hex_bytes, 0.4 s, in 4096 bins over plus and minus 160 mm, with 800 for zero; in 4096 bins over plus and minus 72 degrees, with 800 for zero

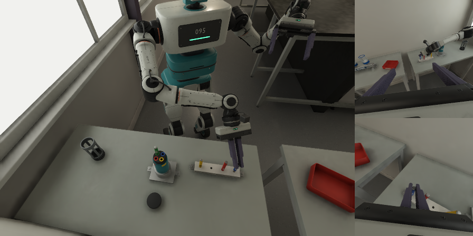R 225 630 259, 16 68 -71, -98 0 -21, 11. L 467 374 651, -35 42 -84, -93 -2 37, 128. Base. Camera 1487, -3 78 63, 100 4 0

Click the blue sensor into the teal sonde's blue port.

AA09564FD82C8057DAFFF800800800800800800000800800800
